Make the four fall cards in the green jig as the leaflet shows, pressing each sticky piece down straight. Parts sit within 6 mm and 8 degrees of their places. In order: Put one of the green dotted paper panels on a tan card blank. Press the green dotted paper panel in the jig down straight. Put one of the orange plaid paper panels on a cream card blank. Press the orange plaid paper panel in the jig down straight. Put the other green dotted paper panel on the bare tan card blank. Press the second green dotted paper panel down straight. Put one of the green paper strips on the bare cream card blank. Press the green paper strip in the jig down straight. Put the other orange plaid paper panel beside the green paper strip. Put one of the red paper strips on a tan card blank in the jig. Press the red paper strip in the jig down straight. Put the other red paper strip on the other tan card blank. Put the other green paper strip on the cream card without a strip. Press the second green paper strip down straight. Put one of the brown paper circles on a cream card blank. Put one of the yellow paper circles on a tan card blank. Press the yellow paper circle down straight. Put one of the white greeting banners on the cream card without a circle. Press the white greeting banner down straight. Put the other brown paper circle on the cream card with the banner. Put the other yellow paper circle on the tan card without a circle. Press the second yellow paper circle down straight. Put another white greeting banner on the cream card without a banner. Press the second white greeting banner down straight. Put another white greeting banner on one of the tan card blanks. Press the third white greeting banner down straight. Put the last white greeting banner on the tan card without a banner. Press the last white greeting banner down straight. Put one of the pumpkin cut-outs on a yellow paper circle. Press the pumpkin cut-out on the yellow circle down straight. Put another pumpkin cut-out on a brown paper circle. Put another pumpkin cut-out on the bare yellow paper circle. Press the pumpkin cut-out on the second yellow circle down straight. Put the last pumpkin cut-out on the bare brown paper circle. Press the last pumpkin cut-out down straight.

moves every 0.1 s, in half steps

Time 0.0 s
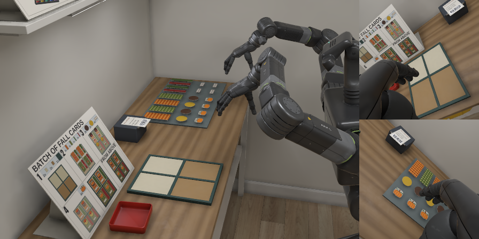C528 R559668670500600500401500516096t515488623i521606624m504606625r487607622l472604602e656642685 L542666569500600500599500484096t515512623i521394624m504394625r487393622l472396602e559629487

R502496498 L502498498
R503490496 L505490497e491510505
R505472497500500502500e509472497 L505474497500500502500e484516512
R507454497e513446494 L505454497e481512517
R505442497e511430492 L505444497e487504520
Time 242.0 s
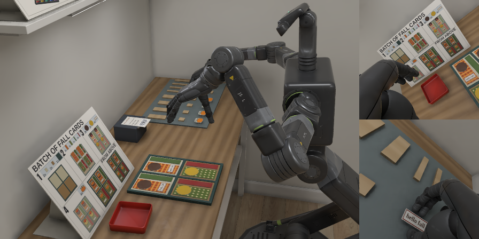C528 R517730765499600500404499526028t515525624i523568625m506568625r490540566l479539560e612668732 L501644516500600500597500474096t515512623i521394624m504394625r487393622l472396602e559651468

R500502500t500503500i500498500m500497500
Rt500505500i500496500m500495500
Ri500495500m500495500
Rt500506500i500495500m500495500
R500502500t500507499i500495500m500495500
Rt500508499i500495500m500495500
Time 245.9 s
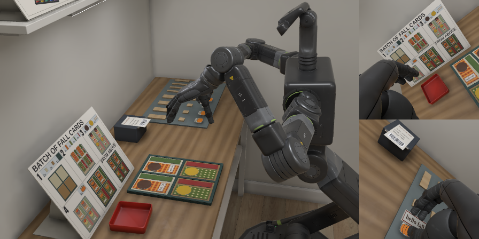C528 R517699660499600500404499527015t515530625i524560625m506560625r490543556l478542550e581660722 L501644516500600500597500474096t515512623i521394624m504394625r487393622l472396602e560650468

R500504379e390498425
R500506379e394496413
R502510381e401500404
R502512381e412500402
R502516381e421482393
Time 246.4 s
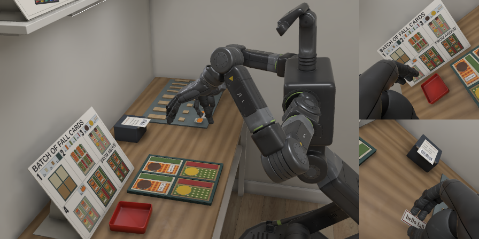C528 R517701630499600500404499527015t515530625i524560625m506560625r490543556l478542550e555661701 L500644516500600500597500474096t515512623i521394624m504394625r487393622l472396602e559651468

R502520383e430464386
R502524383e440466386
R501526385e449488383
R501528385e459508381
R503534387e469522384
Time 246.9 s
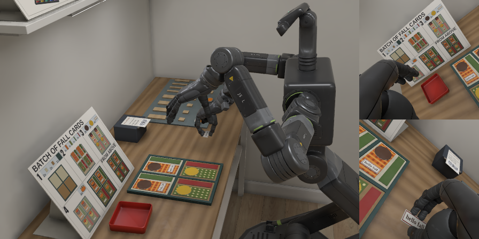C528 R517708600499600501404499527015t515530625i524560625m506560625r490543556l478542550e541656673 L500644515500600500597500474096t515512623i521394624m504394625r487393622l472396602e559651468

R503534385e478530379
R503538389e487540383
R502536391
R502530409
R502522432
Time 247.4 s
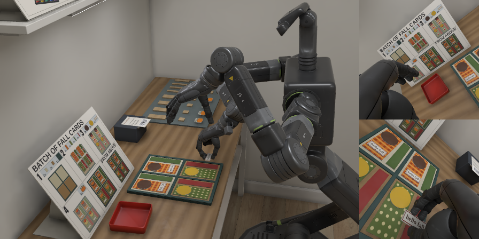C528 R517717573500600501404499526015t515530625i524560625m506560625r490543556l478542550e539664646 L500644515500600500597500474096t515512623i521394624m504394625r487393622l472396602e559650468

R500514460
hold
hold
hold
R502498502
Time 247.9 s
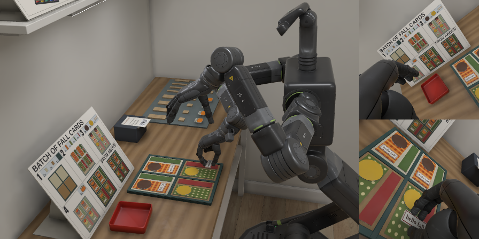C528 R517719568499600500404499526015t515530625i524560625m506560625r490543556l478542550e539665640 L500644516500600500597500474096t515512623i521394624m504394625r487393622l472396602e559650468

hold
hold
hold
R504498503
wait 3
R500520502500498500500e502522498
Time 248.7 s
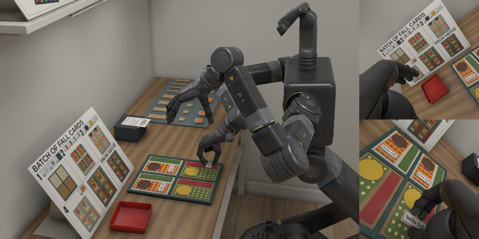C528 R518719568499600500404499526015t515530625i524560625m506560625r490543556l478542550e539665641 L500644516500600500597500474096t515512623i521394624m504394625r487393622l472396602e559650468

R498540502500496500500e506546501
R497550504500496500500e508560501
R500540502500496500500t501510498i499496499m500495498e510556500
R502524502t500504499i500499499m500498499e506536499
Rt500499500i500501500m500501500
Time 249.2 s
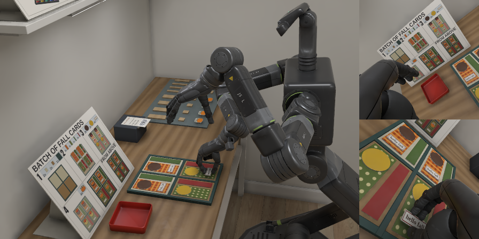C528 R517728568500600500403499523016t515529625i523560625m507560626r490543556l478542550e541677641 L500644516500600500597500474096t515512623i521394624m504394625r487393622l472396602e559650468

Rt500499500i500501500
Rt500498500i500502500m500502500
Rt500498500i500503500m500503500
Rt500495500i500505500m500507500r500499501l500499501
Rt500498500r500499502l501497503
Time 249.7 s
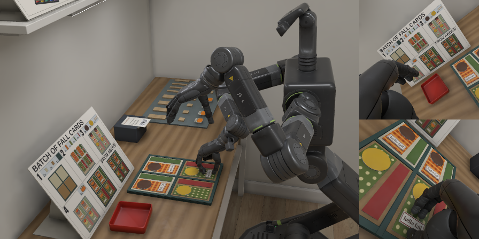C528 R517728568499600500403499523023t514526625i524564625m507564626r490543556l478542551e541677642 L500644516500600500597500474096t515512623i521394624m504394625r487393622l472396602e559650468

Ri500503500r500498506l500499504
Rr500499504l500499503
Rt501501499l500499506
Rr500498503
Rm500499500r500498503
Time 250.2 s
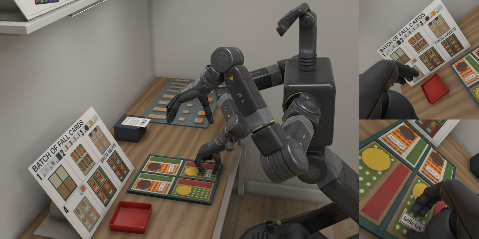C528 R517728568499600500403499523027t515525624i524567625m507568626r490541561l478539558e541677642 L500644516500600500597500474096t515512623i521394624m504394625r487393622l472396602e559650468

Rr500499503
Rr500500502
Rl501500501
R504494501r500501502
R510484500499500496500
R519482497497500491500
